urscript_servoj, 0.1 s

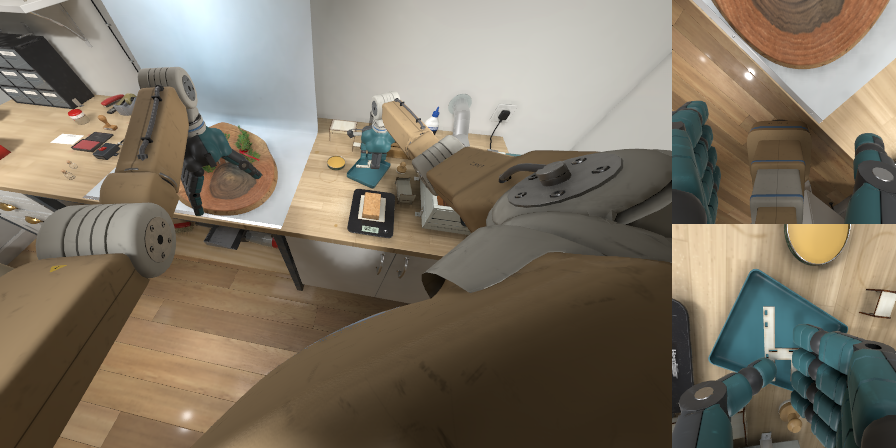R joints 37 41 44 30 -76 21, 612 -606 84, 17 -14 -97, 77 -60 22, 17, tips 0 -22 179, 43 20 183, 14 20 183, -14 20 183, -43 20 183. L joints 71 -10 37 7 -102 117, 649 -44 230, 0 0 -100, 0 -100 0, 156, tips 0 97 180, 43 -93 183, 14 -93 183, -14 -93 183, -43 -93 183. Torso joints 624. Camera 82 -48 711, 46 -32 -83, -57 -82 0
servoj([0.6451, 0.7114, 0.7678, 0.5306, -1.3308, 0.3610]) # right
rq_move(228) # right
set_thumb([0.000, -0.022, 0.179]) # right
set_index([0.043, 0.020, 0.183]) # right
set_middle([0.014, 0.020, 0.183]) # right
set_ring([-0.014, 0.020, 0.183]) # right
set_little([-0.043, 0.020, 0.183]) # right
servoj([1.2390, -0.1713, 0.6468, 0.1225, -1.7801, 2.0482]) # left
rq_move(0) # left
set_thumb([0.000, 0.097, 0.180]) # left
set_index([0.043, -0.093, 0.183]) # left
set_middle([0.014, -0.093, 0.183]) # left
set_ring([-0.014, -0.093, 0.183]) # left
set_little([-0.043, -0.093, 0.183]) # left
set_torso([0.624])

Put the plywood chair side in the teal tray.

servoj([0.6417, 0.7013, 0.7653, 0.5123, -1.3160, 0.3615]) # right
rq_move(252) # right
set_thumb([0.000, -0.004, 0.172]) # right
set_index([0.043, 0.013, 0.181]) # right
set_middle([0.014, 0.013, 0.181]) # right
set_ring([-0.014, 0.013, 0.181]) # right
set_little([-0.043, 0.013, 0.181]) # right
servoj([1.2395, -0.1710, 0.6457, 0.1230, -1.7804, 2.0480]) # left
